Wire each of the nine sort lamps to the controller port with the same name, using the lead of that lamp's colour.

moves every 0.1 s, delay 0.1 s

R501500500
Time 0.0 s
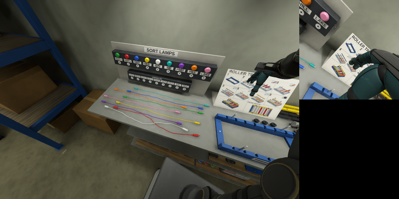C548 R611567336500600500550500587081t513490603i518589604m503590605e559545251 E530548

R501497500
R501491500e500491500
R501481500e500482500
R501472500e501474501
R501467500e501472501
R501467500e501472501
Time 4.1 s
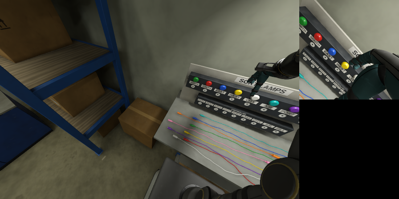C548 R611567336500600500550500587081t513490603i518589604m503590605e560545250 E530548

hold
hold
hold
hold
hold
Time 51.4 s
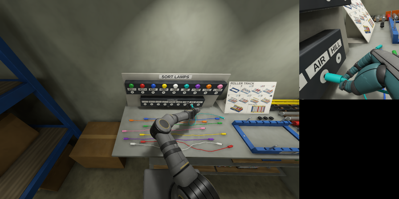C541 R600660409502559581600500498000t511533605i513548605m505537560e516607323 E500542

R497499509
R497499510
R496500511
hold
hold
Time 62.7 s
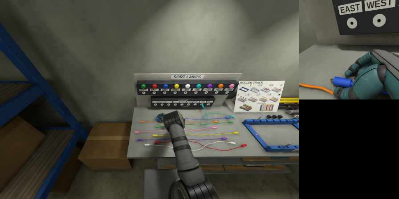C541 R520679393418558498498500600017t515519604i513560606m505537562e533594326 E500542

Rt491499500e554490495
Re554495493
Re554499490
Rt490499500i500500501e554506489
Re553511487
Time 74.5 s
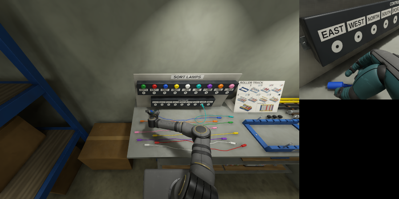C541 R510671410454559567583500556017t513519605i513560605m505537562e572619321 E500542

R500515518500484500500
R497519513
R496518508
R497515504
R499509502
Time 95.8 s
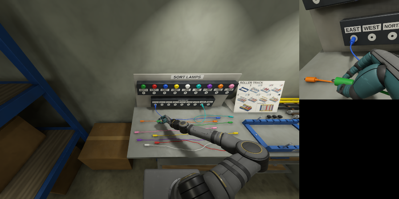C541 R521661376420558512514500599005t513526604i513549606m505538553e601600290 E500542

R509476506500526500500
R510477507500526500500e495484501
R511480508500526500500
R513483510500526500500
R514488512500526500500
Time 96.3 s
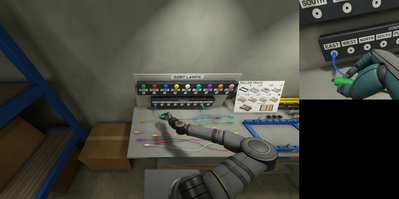C541 R526652380429558539548500588005t512526604i513549606m505538553e599592289 E500542

R516492514500527500500
R517495516500527500500
R518498517500527500500t502511497i502489497
R518502517500526500500t502510497i501490497e487509525
R518505517500526500500e486512526
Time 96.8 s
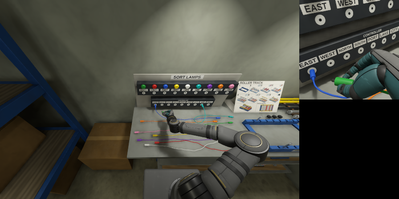C541 R533648387450558564579500562005t513526604i513549606m505538553e594591298 E500542

R518507516500526500500i502490497e484513527
R517510516500527500500e481515529
R516511516500527500500t502509498i502491497e480518529
R516513516500527500500
R515514518500525499500t501510497i501490496
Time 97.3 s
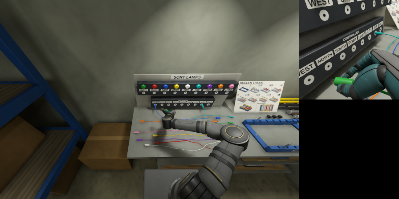C541 R541652394475558577595501530005t514526604i514549606m505538553e587598309 E500542

R513514520500522499500t501510497i501491497
R511514525500518499500
R508514529500514500500
R505513531500509500500
R503511529i501489496
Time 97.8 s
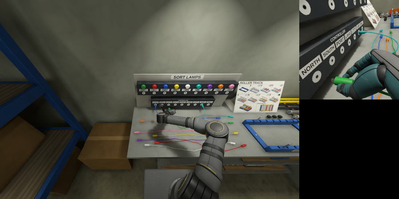C541 R546658403497558581600500503005t514527604i514549606m505538553e577605318 E500542

R501507523t501511497i501487496
Rt501513496i502486495
R501501506t501509498i502491497
hold
hold
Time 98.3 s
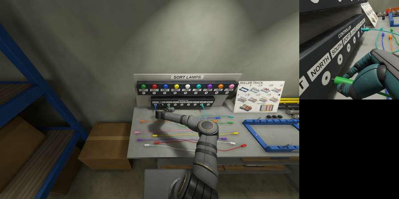C541 R547660410500558581600500500005t514526604i513549606m505538553e574607320 E500542

Ri501491497
hold
hold
hold
hold
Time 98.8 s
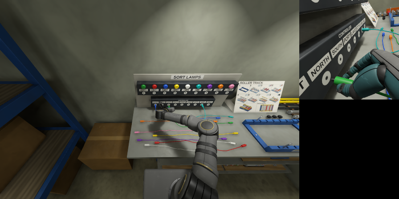C541 R547660410499558581600500501005t514526605i514549606m505538553e574607320 E500542

hold
R501498503492502500500t502513496i502487496
R501497506486504500500t502516495i502484494
R501496509486504500500
R500497508i503484494
R500498507
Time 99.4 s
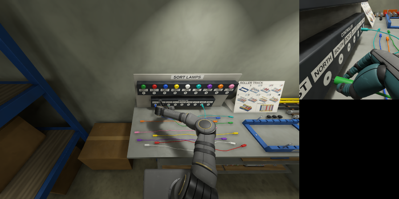C541 R547660412502568574600500497004t514527605i513549606m505538553e571606321 E500542

R500499506
R500500506499501500500
R499500506500502500500
R499500505500503500500
R498500505t503519493i503480492
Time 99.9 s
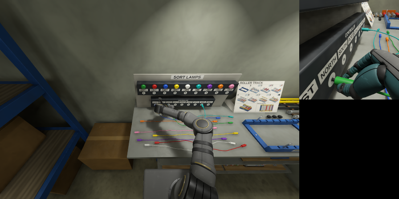C541 R547660414503569572600500495004t513527605i514549606m505538553e568606323 E500542

R499500505t503522491i503477490
Rt504525489i505474487e498505501
Rt505527488i506471485
Rt505529486i506468482
Rt505530485i507467481
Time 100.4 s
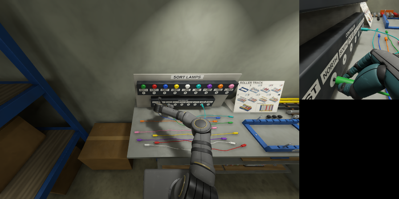C541 R547659415505569572600500494003t513528604i513549606m505538553e567608324 E500542

Rt506530485
hold
R500500502t503516494i503482493
Rt499500500i500499500
R500500499502500500500t500499500i500501500
R501501495504498500500t500498500i500501500
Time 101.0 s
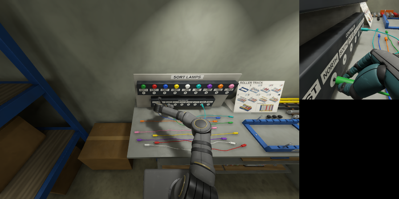C541 R547659415505569572600500494004t512528604i513550607m505538553e567608324 E500542

R501501489506497500500t501498500i500501500
R502501485507496500500t501498500i500502500
R501502483508496500500t501495500i500506499m500498503
R502502483508496500500t501497500i500504499m500499503
R501502487507497500500t500499500i500502499m500499506
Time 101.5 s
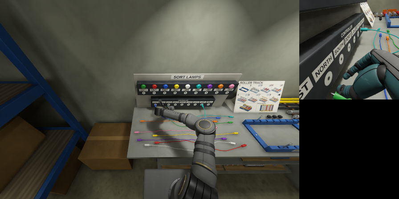C541 R547660411502564577600500498009t512524604i513553607m505538553e572607321 E500542

R501501492t500502500i500499499
hold
Rt500501500m500500502
Rm500500502
hold
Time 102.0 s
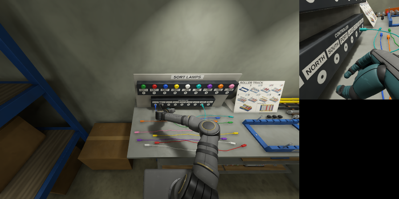C541 R547660408500559581600500500009t513524604i513555605m506536560e575606320 E500542

R500500499500499500500t500496500i500504500m500500502
R498503497500496500500t500495500i500505500
R495506494500492500500
R491512489500487500500
R486517485500482500500
R485520483500479500500e519501487
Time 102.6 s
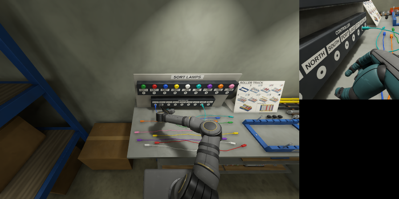C541 R545662406494559581600500507016t513519604i513559605m506536562e577606318 E500542

R485520483500479500500
R488516486500482501500
R491511489500487501500
R495506493
R497503497
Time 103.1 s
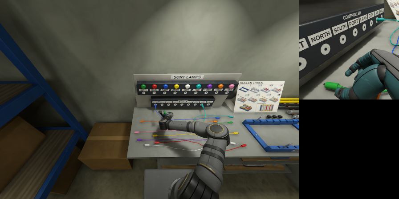C541 R540669400474559577595500532016t513519604i513560605m506536562e583606314 E500542

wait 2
R500500500
hold
R502502503
R504507508500499500500
R506512515
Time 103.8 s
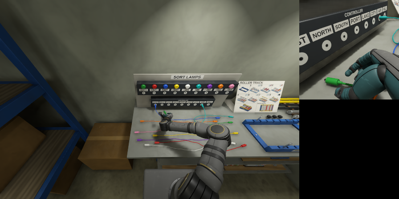C541 R539670399472559576594500535016t513519604i513560605m506536562e583606314 E500542

R508517519499499499500
R508518519
R506518515
R504515510
R502512506
